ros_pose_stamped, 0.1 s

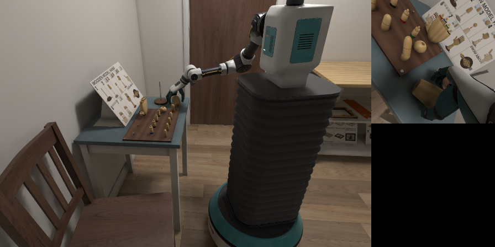R 417 -497 752, 1 -14 -99, 99 11 0, 71, tips 15 3 125, 24 90 125, 6 90 126, -10 40 64, -22 40 57. Base. Camera 537 874 1366, -11 -86 -50, -99 14 -2
pose: {position: {x: 0.4167, y: -0.4967, z: 0.7524}, orientation: {x: 0.666, y: 0.743, z: -0.047, w: 0.052}}
gripper: {position: 0.0714}
thumb: {thumb_x: 0.0148, thumb_y: 0.0035, thumb_z: 0.1247}
index: {index_x: 0.0241, index_y: 0.0898, index_z: 0.1254}
middle: {middle_x: 0.0062, middle_y: 0.0900, middle_z: 0.1257}
ring: {ring_x: -0.0097, ring_y: 0.0399, ring_z: 0.0644}
little: {little_x: -0.0219, little_y: 0.0402, little_z: 0.0572}
base: {forward: 0.0000, left: 0.0000, turn_left: 0.000}

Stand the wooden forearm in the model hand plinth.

pose: {position: {x: 0.4165, y: -0.4967, z: 0.7518}, orientation: {x: 0.665, y: 0.742, z: -0.054, w: 0.058}}
gripper: {position: 0.0717}
thumb: {thumb_x: 0.0149, thumb_y: 0.0029, thumb_z: 0.1247}
index: {index_x: 0.0241, index_y: 0.0893, index_z: 0.1254}
middle: {middle_x: 0.0061, middle_y: 0.0895, middle_z: 0.1257}
ring: {ring_x: -0.0097, ring_y: 0.0401, ring_z: 0.0655}
little: {little_x: -0.0219, little_y: 0.0402, little_z: 0.0587}
